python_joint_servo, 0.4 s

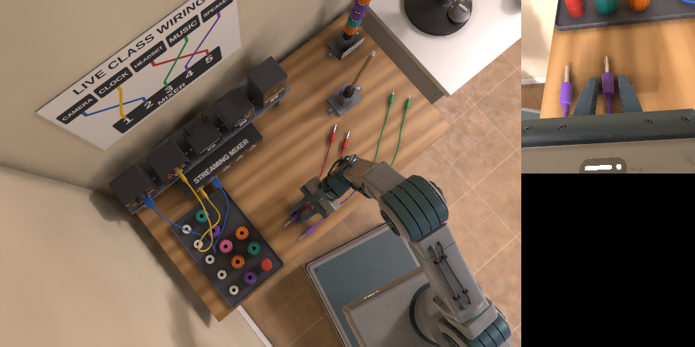R joints -13 51 -10 116 -102 -62 -166, 455 206 15, -17 77 -61, 98 21 0, 27. Torso joints 484. Camera 456 333 1206, 13 -7 -99, -45 -89 0
arm.servo_j([-0.225, 0.899, -0.173, 2.025, -1.787, -1.081, -2.897])
arm.gripper.move(0.027)
torso.move(0.484)

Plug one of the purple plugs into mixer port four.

arm.servo_j([-0.227, 0.900, -0.173, 2.024, -1.788, -1.076, -2.894])
arm.gripper.move(0.000)
